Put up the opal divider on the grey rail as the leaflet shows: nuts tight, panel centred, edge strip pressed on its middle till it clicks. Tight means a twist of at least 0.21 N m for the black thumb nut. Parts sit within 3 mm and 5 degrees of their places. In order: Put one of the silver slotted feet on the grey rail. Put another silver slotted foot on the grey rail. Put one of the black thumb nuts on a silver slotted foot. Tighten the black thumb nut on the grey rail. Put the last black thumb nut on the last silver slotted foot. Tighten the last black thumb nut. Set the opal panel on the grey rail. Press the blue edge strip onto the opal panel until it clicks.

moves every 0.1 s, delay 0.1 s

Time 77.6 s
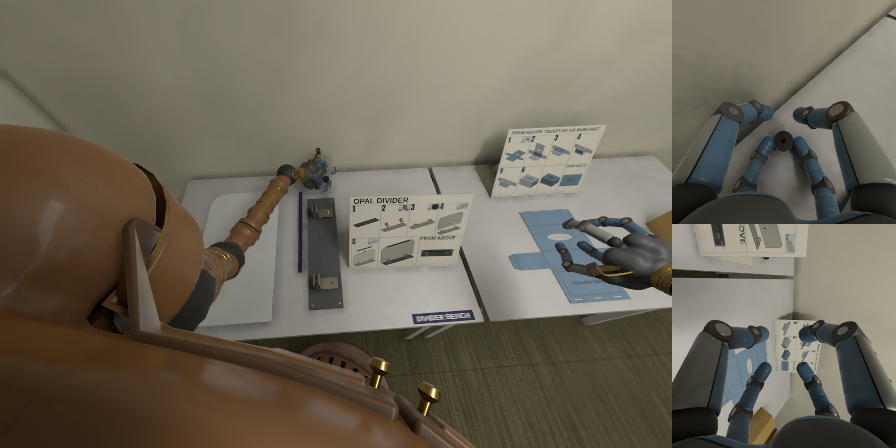C557 R654639333495557582568442545064t500458679i542500678m500542679r458500679e634628178 L486717464552562560582445486049t500532679i534500680m497463681r463497681e418656324 E526557

Lm502506498r506502498
Lm501505498r505501498
Lr504500498
hold
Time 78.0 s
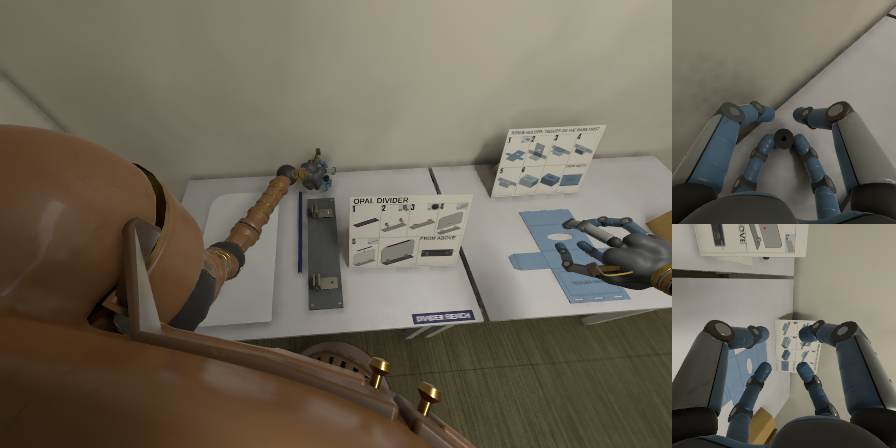C557 R654639333495557582568442545064t500458679i542500678m500542679r458500679e634628178 L486717464552562559582445486044t500532679i532500679m501468679r468501679e418656324 E526557

Lm498503499
L499498499
L499495499m497503499r503498499
L500490498500501500500
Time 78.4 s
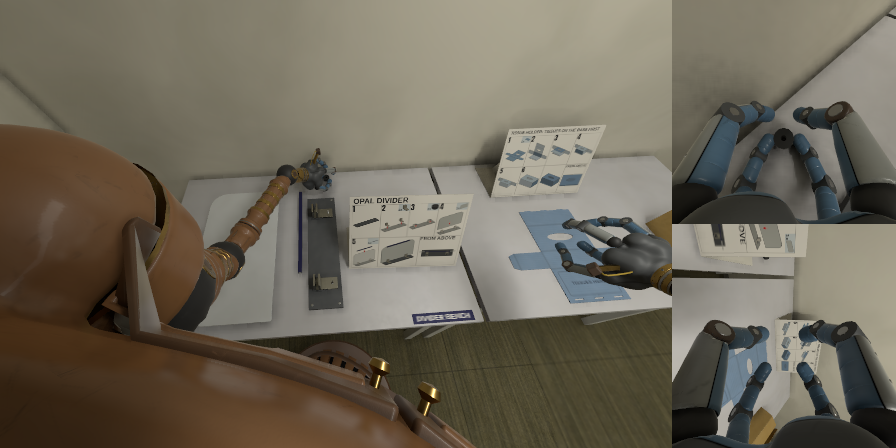C557 R654639333495557582568442545064t500458679i542500678m500542679r458500679e634628178 L486717464552562560582445486043t500532679i532500679m502469679r469502679e418656324 E526557

L500484495499503500500r503497499e492496502
L500478490499505500500m497503499e489496500
L500473484499508500500
L501471478499511500500r503497499
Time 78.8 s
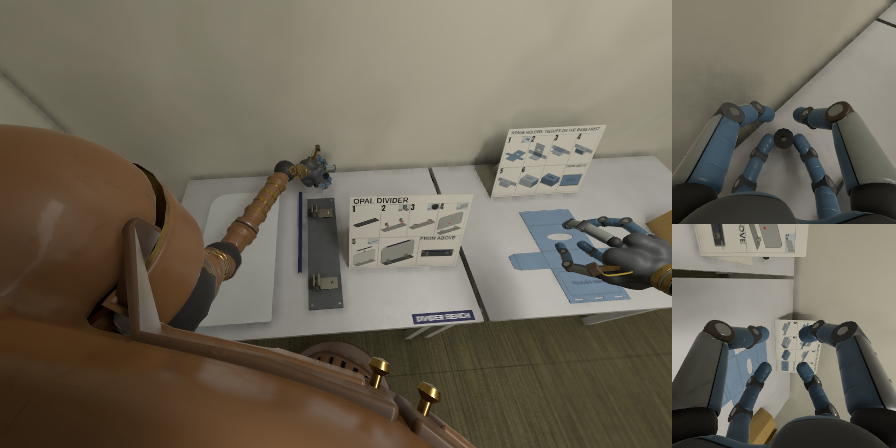C557 R654639333495557582568442545064t500458679i542500678m500542679r458500679e633628177 L486711462554562557582445483044t500532679i532500679m501469679r469501679e415655323 E526557

L501473472499514501500m496503499
L502477465499516501500r503497499e485498493
L502484459499518500500m496503498e485499490
L502491456498519499500m496504498r503496499e489501489
